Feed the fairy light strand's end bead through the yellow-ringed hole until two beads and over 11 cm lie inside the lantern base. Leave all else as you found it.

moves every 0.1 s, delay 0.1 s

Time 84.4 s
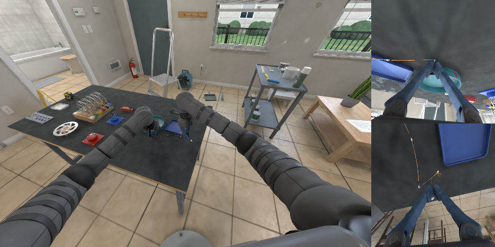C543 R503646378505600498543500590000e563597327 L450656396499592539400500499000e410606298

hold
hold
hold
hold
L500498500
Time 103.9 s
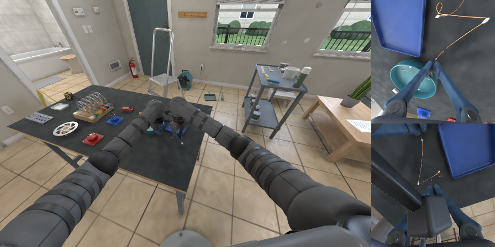C543 R490651378497600502556500583000e556600325 L457657399490596525465520409000e429600307

hold
hold
hold
hold
hold
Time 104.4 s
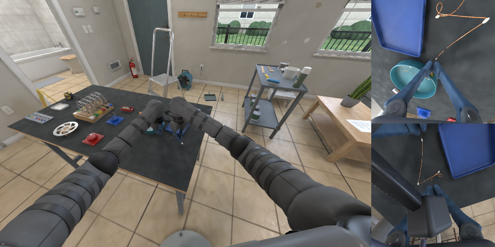C543 R490651378497600502556500583000e556600325 L457657399490596525465520409000e429600307

hold
hold
hold
hold
hold
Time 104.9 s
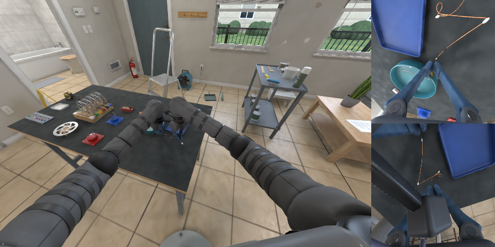C543 R490651378497600502556500583000e556600325 L457657399490596525465520409000e429600307

hold
hold
R500503500
R500506500
R500511500
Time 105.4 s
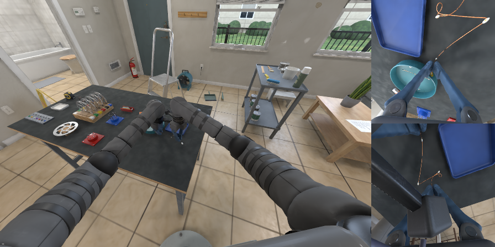C543 R490651378497600502556500583000e556601325 L457657399490596525465520409000e429600307

R499514500
R499514500
R500511500501500500530
hold
hold
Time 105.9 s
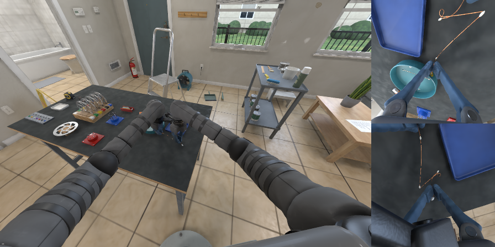C543 R490656378497600502556500583000e556603324 L457657399490596525465520409000e429600307

hold
hold
hold
L500500500500500500512
R500499500
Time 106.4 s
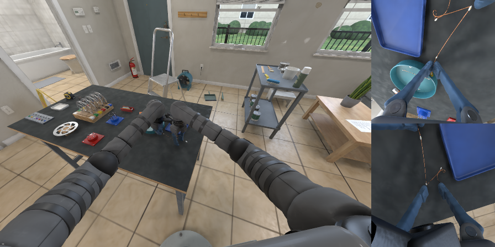C543 R490657378497600503556500583030e556603324 L457657399490596525465520409000e429600307

R501496499
R503488498
R506479497500500500505e507496502
R511472495500501500500
R517469492499502500518 L500499500
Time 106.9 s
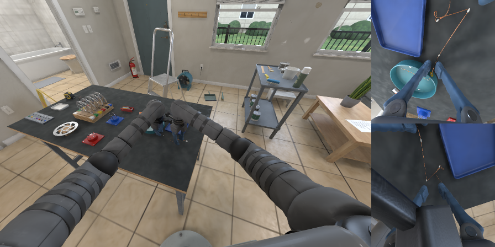C543 R491652378496600503556500583030e558602325 L457657399491596525465520409012e429600307

R525469488499503499500 L500494500
R532470486498504499531 L500487499500500500503
R537471484498505498500 L499477497
R540471483498505498513 L496470493500501499519
R540471483498505498500 L488466485498502499500
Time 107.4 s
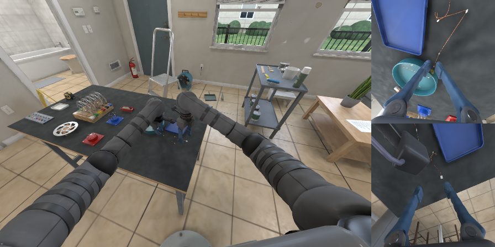C543 R503639372498600503561499579066e574595327 L456652398491596525465520409012e427600307

R539473483498505498506 L478467476495503499535
R532477486497505499500e533479500 L471468470493504499500
R525483489 L467468466493505499524
R514490494498502499500 L465468464492505498500
L465469465492505498514e457487491
